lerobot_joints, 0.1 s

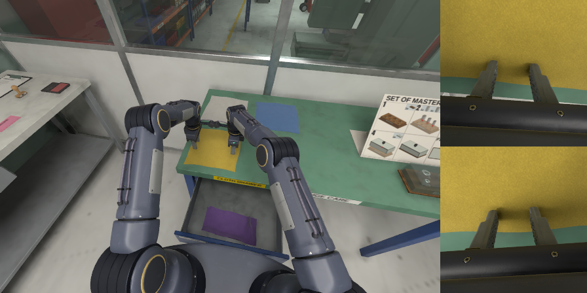R joints -23 87 -7 30 -12 72 -63, 639 49 869, 0 0 -100, 100 0 0, 42. L joints 2 66 -6 55 -17 59 -86, 639 242 868, 0 0 -100, -100 0 0, 42. Torso joints 577. Base. Head 10 50. Camera 51 15 1586, 63 11 -77, 17 -98 0
{"right_j1.pos": -23.0, "right_j2.pos": 86.6, "right_j3.pos": -7.2, "right_j4.pos": 29.6, "right_j5.pos": -12.0, "right_j6.pos": 71.7, "right_j7.pos": -63.4, "right_grip.pos": 38, "left_j1.pos": 2.3, "left_j2.pos": 65.7, "left_j3.pos": -6.0, "left_j4.pos": 54.8, "left_j5.pos": -17.0, "left_j6.pos": 58.7, "left_j7.pos": -86.1, "left_grip.pos": 38, "t1.pos": 576.5, "forward.pos": 0.0, "left.pos": 0.0, "turn_left.pos": 0.0, "pan.pos": 10.0, "tilt.pos": 50.0}

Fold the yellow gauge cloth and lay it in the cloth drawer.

{"right_j1.pos": -23.0, "right_j2.pos": 86.8, "right_j3.pos": -7.2, "right_j4.pos": 29.7, "right_j5.pos": -12.0, "right_j6.pos": 71.5, "right_j7.pos": -63.4, "right_grip.pos": 38, "left_j1.pos": 2.3, "left_j2.pos": 66.0, "left_j3.pos": -6.0, "left_j4.pos": 54.7, "left_j5.pos": -17.0, "left_j6.pos": 58.5, "left_j7.pos": -86.1, "left_grip.pos": 38, "t1.pos": 576.5, "forward.pos": 0.0, "left.pos": -0.1, "turn_left.pos": 0.0, "pan.pos": 10.0, "tilt.pos": 50.0}
